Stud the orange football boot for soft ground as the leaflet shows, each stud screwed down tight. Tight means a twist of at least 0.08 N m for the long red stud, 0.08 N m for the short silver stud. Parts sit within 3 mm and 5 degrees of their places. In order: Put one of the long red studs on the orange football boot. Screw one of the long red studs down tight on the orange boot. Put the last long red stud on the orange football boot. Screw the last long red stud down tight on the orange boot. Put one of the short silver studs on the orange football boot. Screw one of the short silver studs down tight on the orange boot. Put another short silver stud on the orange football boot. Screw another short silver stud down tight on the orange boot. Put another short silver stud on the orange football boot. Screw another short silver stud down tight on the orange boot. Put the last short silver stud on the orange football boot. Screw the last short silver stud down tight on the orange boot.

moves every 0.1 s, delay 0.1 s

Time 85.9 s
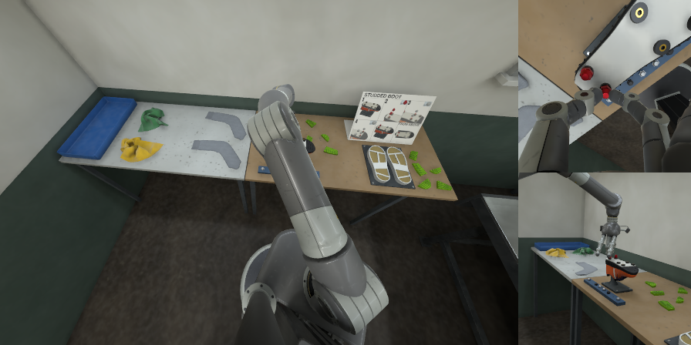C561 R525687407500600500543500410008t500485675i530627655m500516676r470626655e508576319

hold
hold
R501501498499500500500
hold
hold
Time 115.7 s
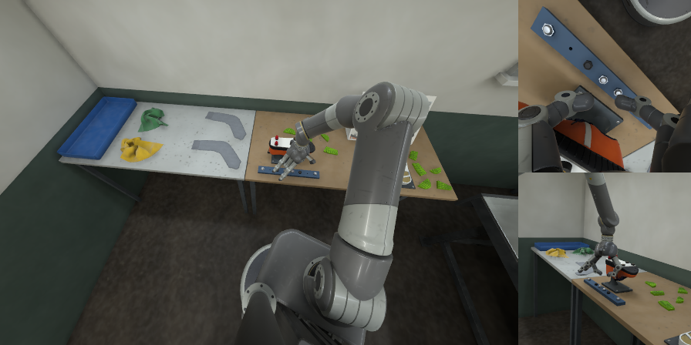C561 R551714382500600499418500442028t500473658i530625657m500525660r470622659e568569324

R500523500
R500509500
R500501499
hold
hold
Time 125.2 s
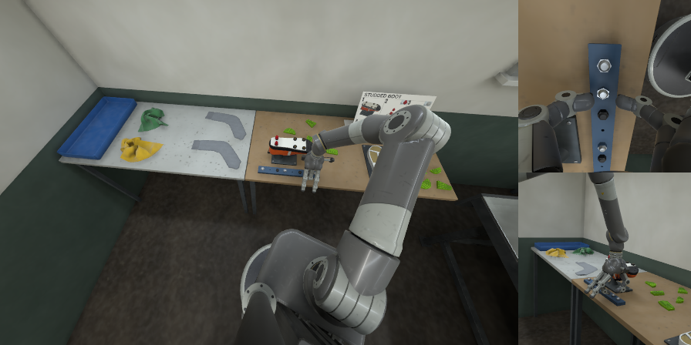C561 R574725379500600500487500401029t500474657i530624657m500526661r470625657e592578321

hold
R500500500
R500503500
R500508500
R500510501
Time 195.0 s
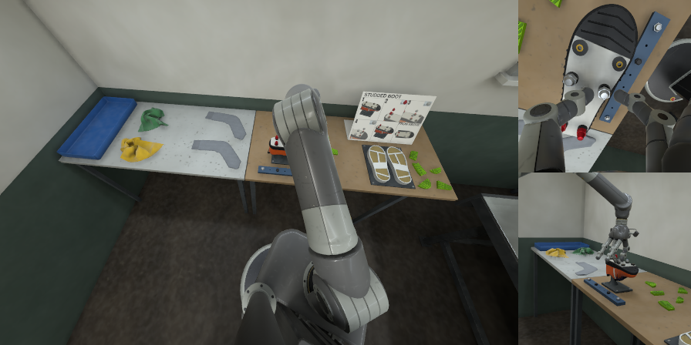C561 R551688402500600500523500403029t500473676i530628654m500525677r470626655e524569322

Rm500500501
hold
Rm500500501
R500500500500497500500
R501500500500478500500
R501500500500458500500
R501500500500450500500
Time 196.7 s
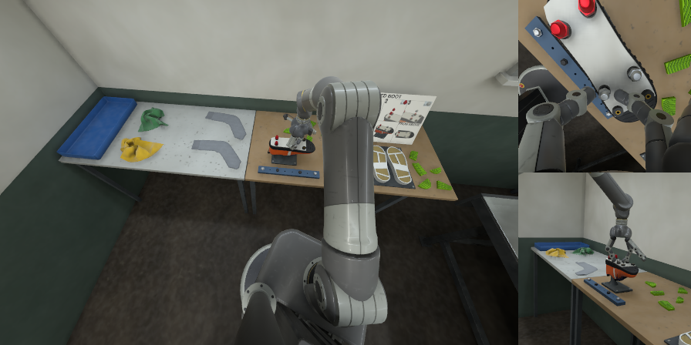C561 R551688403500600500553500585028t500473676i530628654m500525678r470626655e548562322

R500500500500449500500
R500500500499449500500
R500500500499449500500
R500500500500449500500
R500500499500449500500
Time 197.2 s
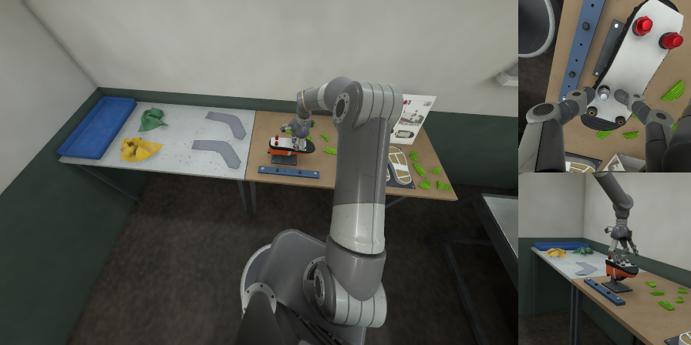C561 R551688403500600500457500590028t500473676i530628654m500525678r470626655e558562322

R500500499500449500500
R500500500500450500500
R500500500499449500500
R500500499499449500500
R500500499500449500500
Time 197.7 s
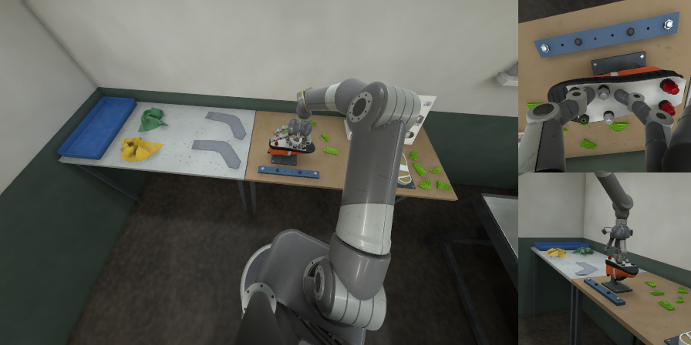C561 R551688402500600500401500513028t500473676i530628654m500525678r470626655e567564322

R500500500500449500500
R500500500500449500500
R501500500500453500500
R501500499500472500500
R500500500500491500500
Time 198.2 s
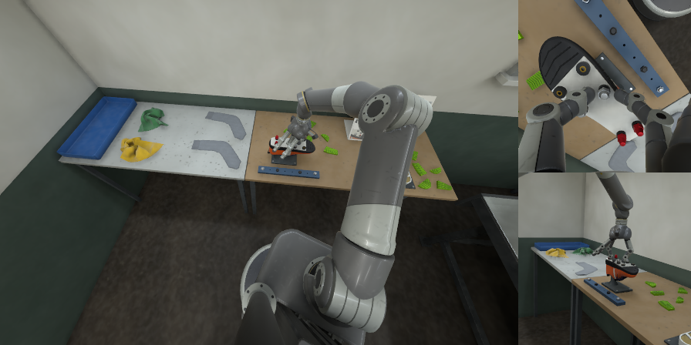C561 R551688402500600500425500434028t500473676i530628654m500525678r470626655e573566322

R499500500
hold
Rt500507501m500496501
Rt500512498m500491497
Rt500512497m500491497
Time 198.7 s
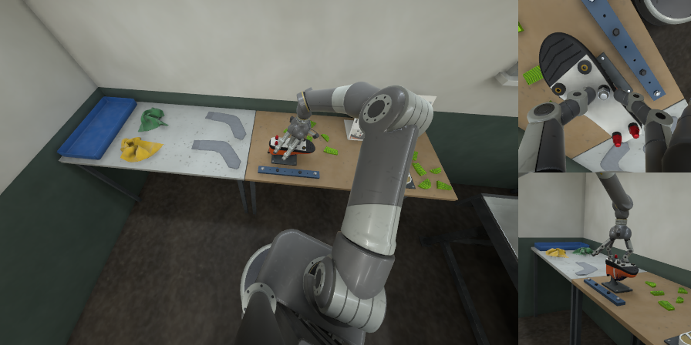C561 R551688402500600500426500433021t500478676i530628654m500522678r470626655e573566322

Rt500514496m500491497
Rt500514495m500491496
Rt500514495
hold
hold
Rm500490496
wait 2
R498499499500522501500
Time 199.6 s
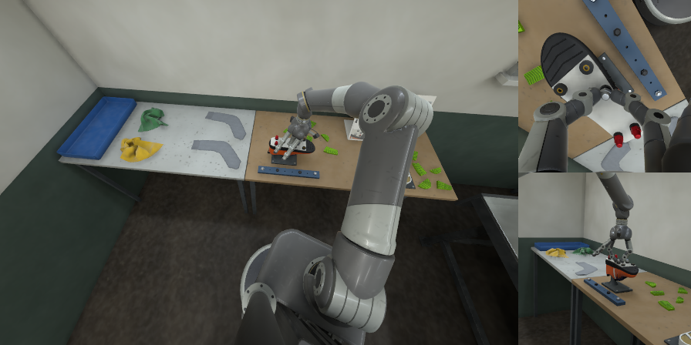C561 R552689402500600500425501433012t500483675i530628654m500518676r470626655e573566322

R498499499500544501500
R498499499500552500500
R497499499500553500500
R497499499500552500500
R498499500500552500500
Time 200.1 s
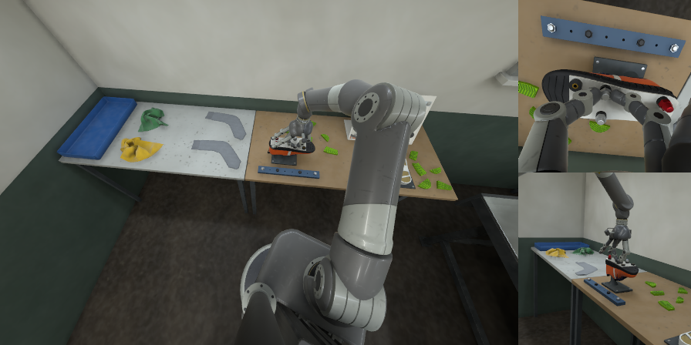C561 R552689402500600500402500521012t500483675i530628654m500519676r470626655e566564322

R498499501500552500500
R498499501500552500500
R498499501500552500500
R498499501501552500500
R499499502501553500500
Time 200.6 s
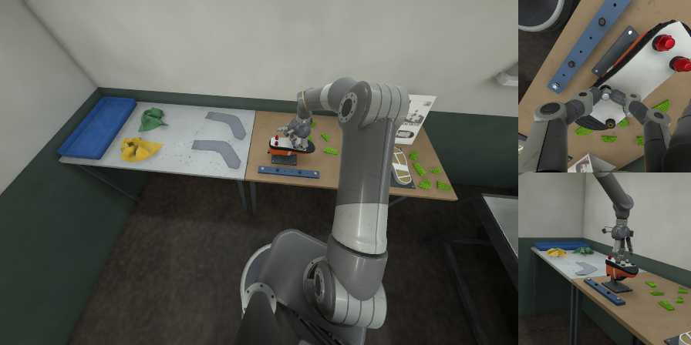C561 R552689402500600500465500594012t500483675i530628654m500519676r470626655e557562322

R499499502500552500500
R499499502500552500500
R500499502501552500500
R500499502501552500500
R501499501500552500500
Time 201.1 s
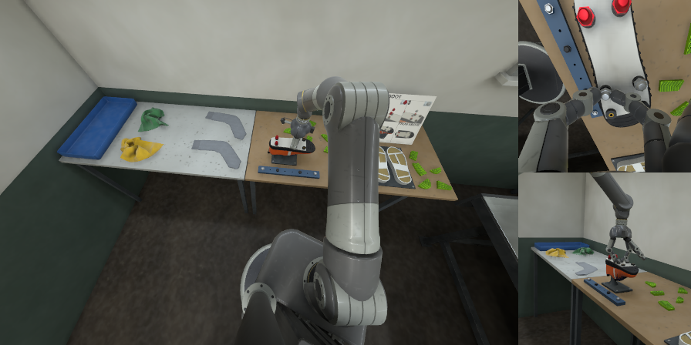C561 R551689402500600500561500580012t500483675i530628654m500519676r470626655e548562322

R501499501500552500500
R501499501500553499500
R502499501500553499500
R502499500501552499500
R502499499501551500500
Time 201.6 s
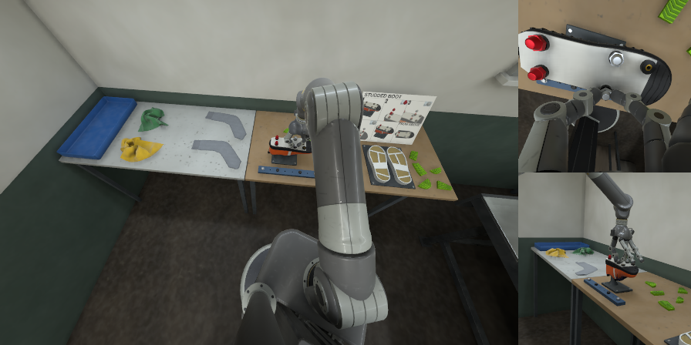C561 R551689402500600500600500490012t500483675i530628654m500519676r470626655e538564322

R502499499500552500500
R502500499499552500500e477508500
R502500498500551499500
R501499498500551499500
R501499498500548500500
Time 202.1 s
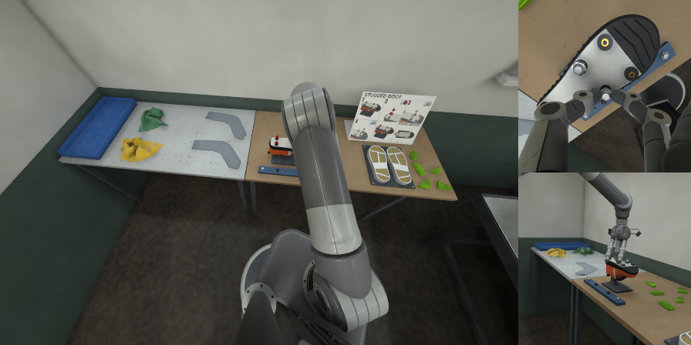C561 R551689403500600500546500411012t500483675i530628654m500519676r470626655e526568322

R501500498500530500500
hold
R500499497499501500500
hold
hold
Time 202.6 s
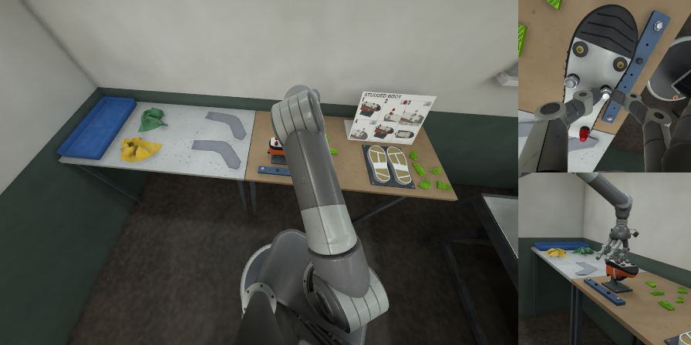C561 R551689402500600500520500402012t500483675i530628654m500519676r470626655e523570322

Rt500492500m500505500
Rt500494499m500504499
Rt500495498
R500500499t500494498m500505500
Rt500495500m500503501
Rt500497502m500502502
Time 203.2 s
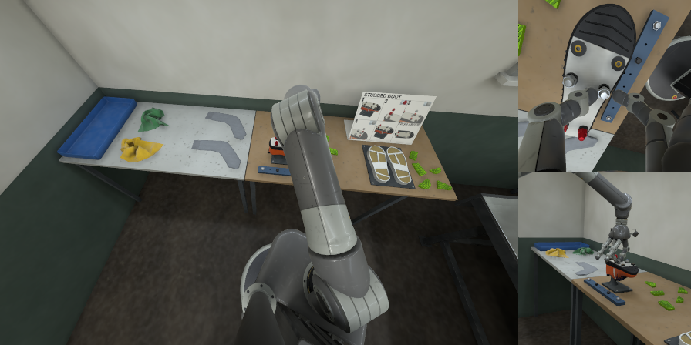C561 R551689402500600500520500402024t500476674i530628654m500524675r470626655e523570322

Rm500500502
hold
Rt500500501
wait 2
R501500500500478500500
R501500500500455500500
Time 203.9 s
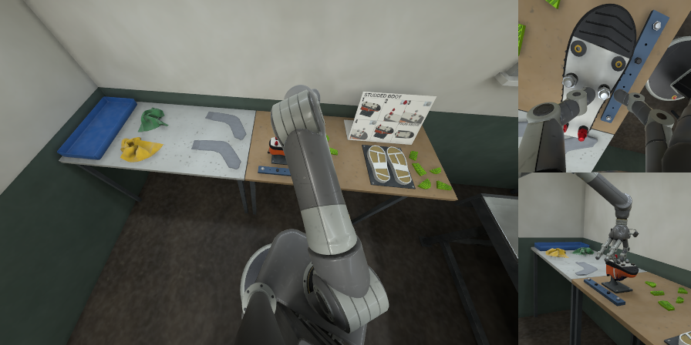C561 R551689402500600500525500403028t500473676i530628654m500525678r470626655e525569322

R501499500500448500500
R500499500500449500500
R500500500500449500500
R500500500500449501500
R501500500500448501500
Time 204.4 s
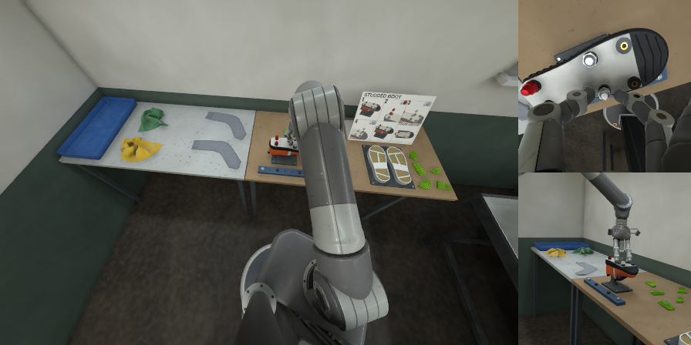C561 R552689402501600500595499469028t500473676i530628654m500525678r470626655e535565322

R501499501500448500500
R499499500500449500500
R499500500500449500500
R500500500500449500500
R501500500500449501500
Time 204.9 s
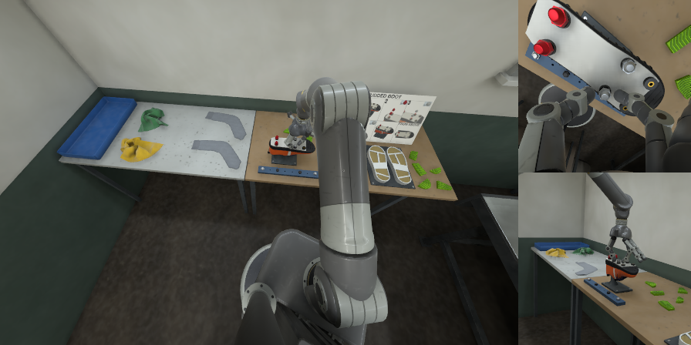C561 R551689403501600500577499564028t500473676i530628654m500525678r470626655e546562322

R500500500500449501500
R500499500500449500500
R500499500500449500500
R500500500500449500500
R500500500500449500500
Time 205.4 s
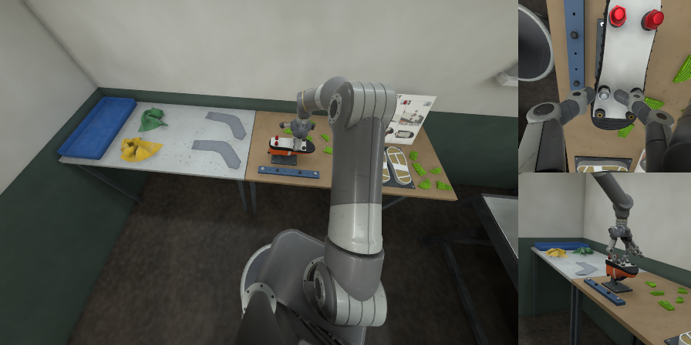C561 R552689403500600500487500599028t500473676i530628654m500525678r470626655e556562322

R500500499499449500500
R499500499499449500500
R500500500500449500500
R500500500500449500500
R500500499500448500500
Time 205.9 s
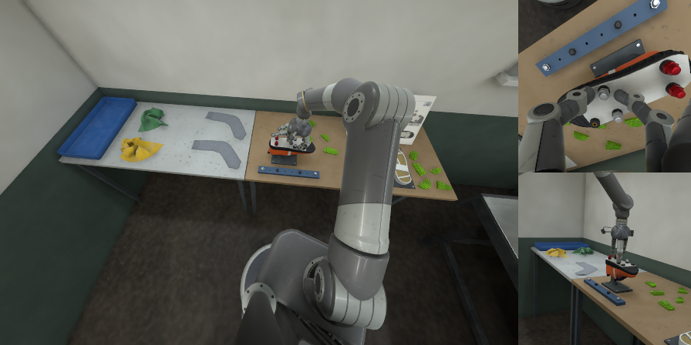C561 R551689403500600500409500542028t500473676i530628654m500525678r470626655e565564322

R500500500500449500500
R500500500500449500500
R500500500500449500500
R501500499500452500500
R500500499500471500500
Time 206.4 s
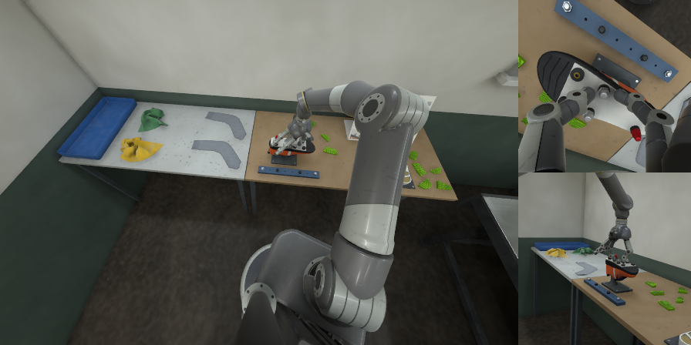C561 R551689402500600500416500446028t500473676i530628654m500525678r470626655e573566322

R500500500500491500500
R500500500
hold
Rt500508501m500496501
Rt500512497m500491497
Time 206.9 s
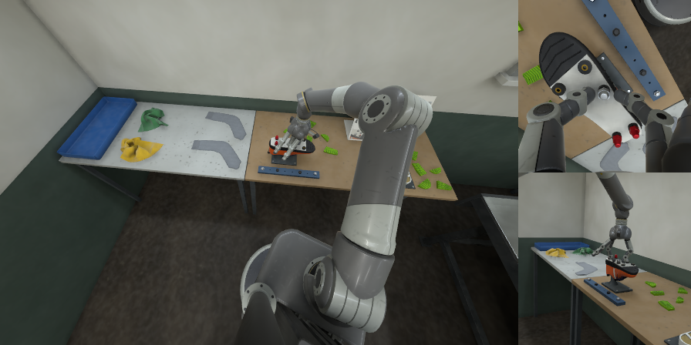C561 R551689402500600500426500433026t500474676i530628654m500524678r470626655e573566322

Rt500513497m500491497
Rt500514495m500491497
Rt500514495m500492497
Rt500514495m500491497
Rm500490496
hold
Rt500512495
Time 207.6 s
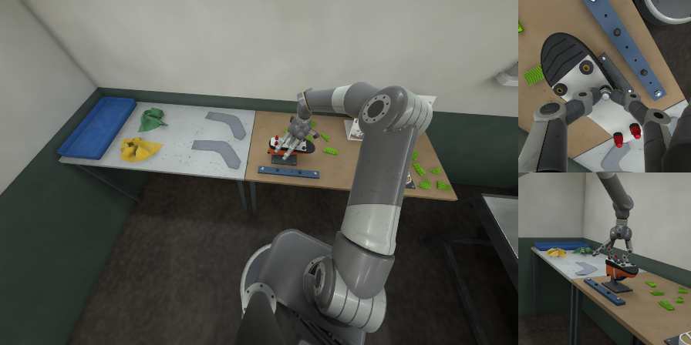C561 R552689402500600500426500433012t500483675i530628654m500518676r470626655e573567322

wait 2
R498500499500522500500
R498500499500545500500
R498499499500552500500
R498499499500552501500
R498499500500552501500
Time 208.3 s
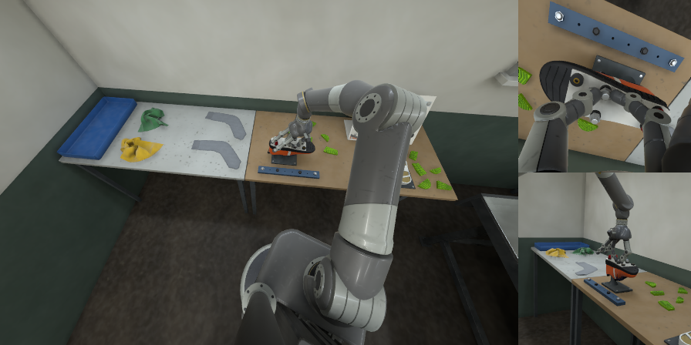C561 R552689402500600500400500501012t500483675i530628654m500518676r470626655e568565322

R497499500500552500500
R497499500500552500500
R498499501500553500500
R498500501500553500500
R498500501500552500500
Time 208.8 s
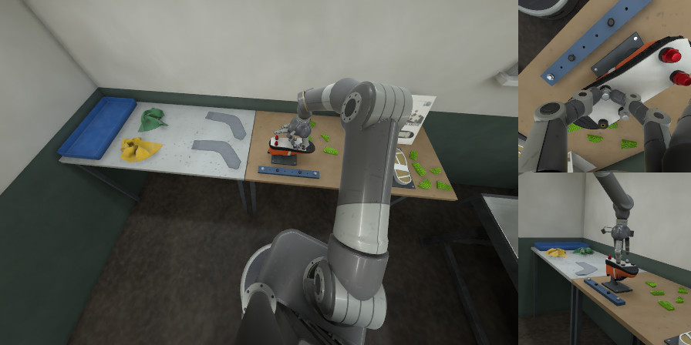C561 R552689402500600500448500585012t500483675i530628654m500518676r470626655e559563322

R499499502501552500500
R499499502501552500500
R499499502500552500500
R500499502500552500500
R500499501500552499500
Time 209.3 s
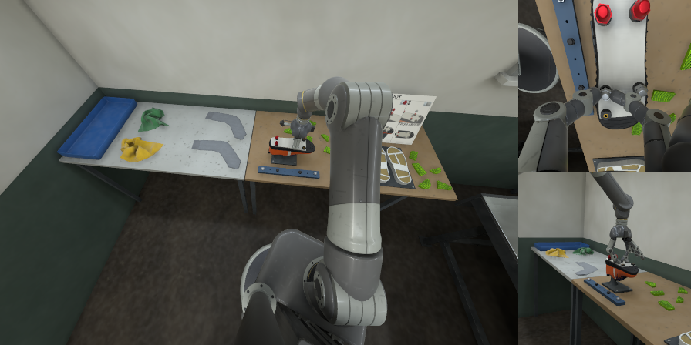C561 R551689402500600500544501590012t500483675i530628654m500518676r470626655e550562322

R501499501500552499500
R501500501501552500500
R501500501501552500500
R502499500500552500500
R502500500500552500500
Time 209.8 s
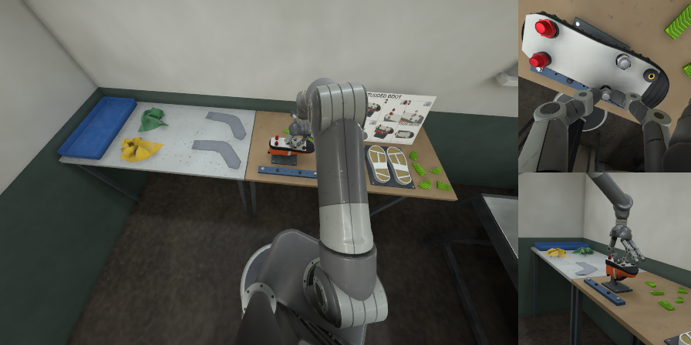C561 R551689402499600500600501510012t500483675i530628654m500519676r470626655e540563322

R502500500500551499500
R502499499500551499500
R501500499500552500500
R501500498500552500500
R501500498500551500500
